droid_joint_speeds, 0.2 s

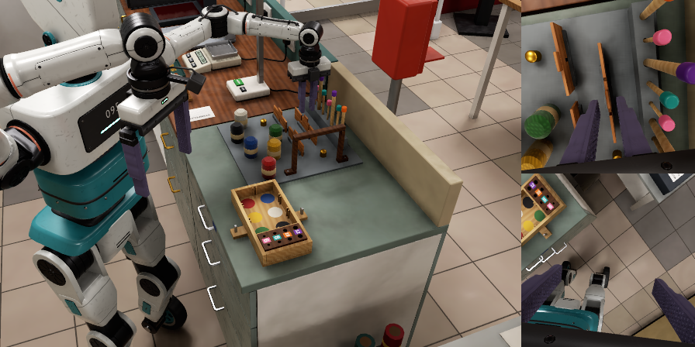R joints 152 25 -123 82 -37 100 -135, 410 -158 422, 0 0 -100, 0 -100 0, 128. L joints 101 84 -102 76 91 -89 -52, 392 612 104, 0 0 -100, 69 73 0, 24. Torso joints 400. Base. Camera 905 -733 1024, -35 68 -64, 89 45 -1

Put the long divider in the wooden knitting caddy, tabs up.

[0.00, 0.00, 0.00, 0.00, 0.00, 0.00, 0.00, 0.00, -0.17, 0.03, -0.06, 0.00, 0.04, 0.23, -0.04, 0.81, 0.000, 0.000, 0.000, 0.00]
